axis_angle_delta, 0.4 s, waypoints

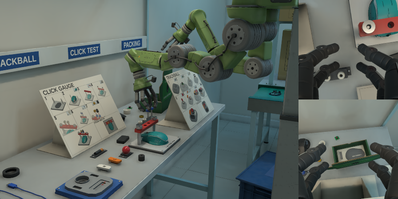R 603 -353 365, 67 -6 -74, -9 -100 0, 74, tips 18 -45 146, 18 45 147, -18 45 147, -18 -45 147. L 541 24 124, -36 7 -93, 18 98 0, 31, tips 19 23 147, 18 -23 147, -18 -24 146, -18 23 146. Base. Camera -142 1380 562, 43 -86 -25, -89 -45 1

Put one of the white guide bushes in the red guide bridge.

right position: 0.0 0.0 0.0; gripper: 7.5; thumb: 0.0 0.0 0.0; index: 0.0 0.0 0.0; middle: 0.0 -0.1 0.0; ring: 0.0 0.0 0.0
left position: 2.5 -1.6 -0.4; rotation: -0.04 0.19 0.98 36.7; gripper: 3.1; thumb: 0.0 0.0 0.0; index: 0.0 0.0 0.0; middle: 0.0 0.0 0.0; ring: 0.0 0.0 0.0
base: 0.0 0.0 0.0
